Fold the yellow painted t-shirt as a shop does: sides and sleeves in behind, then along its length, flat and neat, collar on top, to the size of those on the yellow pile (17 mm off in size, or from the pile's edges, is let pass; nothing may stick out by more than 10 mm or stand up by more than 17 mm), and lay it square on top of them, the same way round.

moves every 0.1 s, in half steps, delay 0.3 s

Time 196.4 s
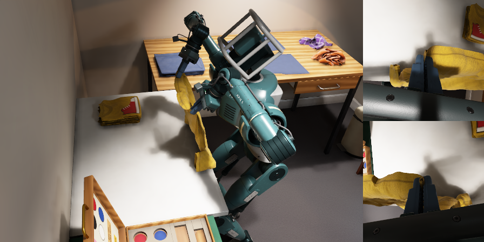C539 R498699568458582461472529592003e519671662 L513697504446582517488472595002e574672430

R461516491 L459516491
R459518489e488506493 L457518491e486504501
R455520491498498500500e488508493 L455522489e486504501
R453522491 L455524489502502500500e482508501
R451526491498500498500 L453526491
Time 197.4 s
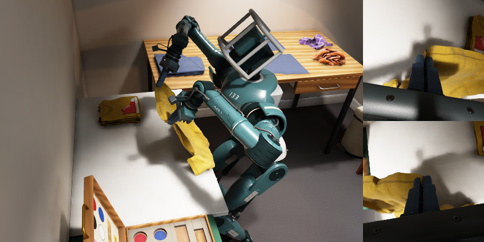C539 R477710563459582460472531591003e510677658 L491707500446582520488470595002e564676430

R451544489e481514485 L451546489502502496500e474512506
R453548491500500496500e481512485 L453548491502502496500e474512506
R455548491498500494500 L457548491502502496500e472516506
R457550491498498494500 L459552491504502496500e474518504
R459552491498498496500 L461554491504500496500
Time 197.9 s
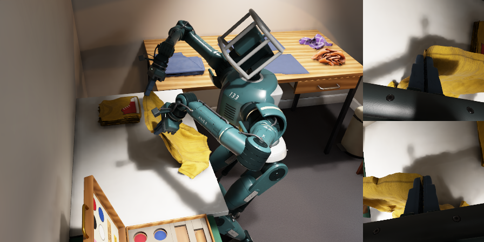C539 R463721560462583459472532590003e504681655 L477719497449583522488468594002e556680432

R462552493498498496500 L463554491504500496500
R464554494498498494500 L465556492502502494500
R465556492498498494500 L467558492502502494500
R466558494498498494500 L468558494504502494500
R470558494499498492500 L472556494504502494500
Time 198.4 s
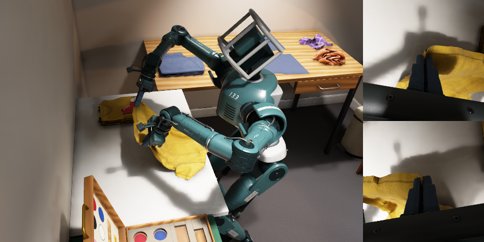C539 R452735558468584457473535590003e499688650 L466733494453584525488465593002e549686433

R472556494499500492500e483520481 L474556494504502494500e475522510
R474554496498500494500 L476554494504502494500e477520510
R478550496498498494500 L480552497504502494500
R482550497501498492500 L482552497504502494500
R482548495501498492500 L484550497504502494500
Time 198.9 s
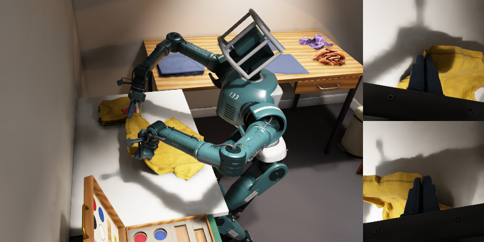C539 R444750556474586456474538589003e494694646 L458748492459586529487463592002e542693435

R484546497498498494500 L486546497504502494500
R486544499498498494500 L488542497504502494500
R490540497498498494500 L490538499502502494500
R490536497498498494500 L492536499502502494500e485516511
R492532499500500494500 L492532497502502494500e485516511
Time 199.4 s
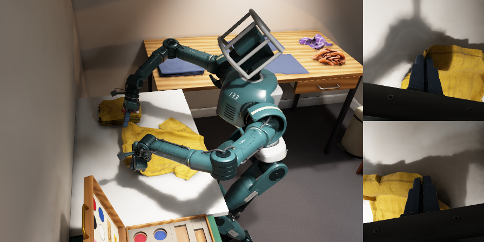C539 R440763555481587455475540588003e491702641 L454761491464587533487460591002e537700438

R494528500500500494500 L494530498502500494500e491514507
R496522498e495510490 L496524500502500496500
R496518500500498496500e497506492 L498518500
R496510500e498502494 L498508500
L500504500500500498500
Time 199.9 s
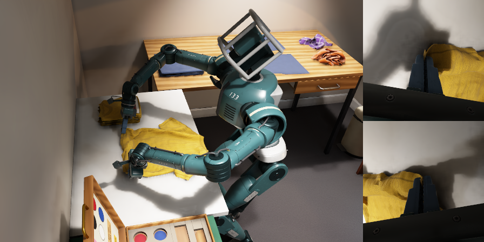C539 R438772555486588455476542588003e489707638 L451770491469588536485458590002e533705440

hold
hold
hold
hold
R498502504504502498510 L498500496498502498510
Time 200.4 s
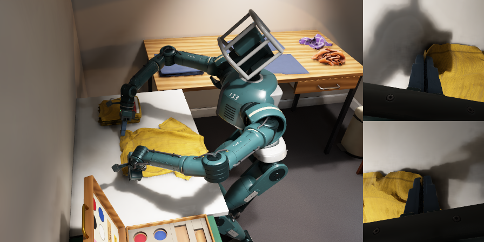C539 R437774555488588455476542588003e489707637 L451772491471588536485458590002e533705441

R495502508510502497523 L497502490494502496524
R491502509516500495500 L497502488490500493500
R489500511521500493521 L497500486487500489529
R491498511523500494500 L497496484485500489500
R491494513523500494500 L497492482485500489500
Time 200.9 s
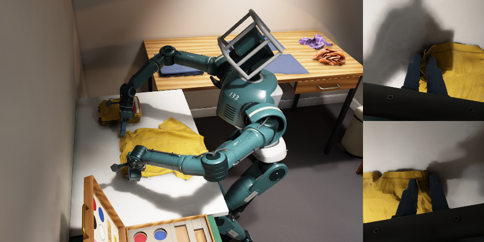C539 R436774556489591461477536591026e488706634 L451772489473591533485462591021e531705442

R493484510516500495500 L499486486489500491500
R498476506512502497500 L499478490491498491500
R500468504510502497500 L499470492491498491500
R500460506512504497500e499470482 L501464488491498491500
R499458508512504497500e499468482 L501462486491496491500
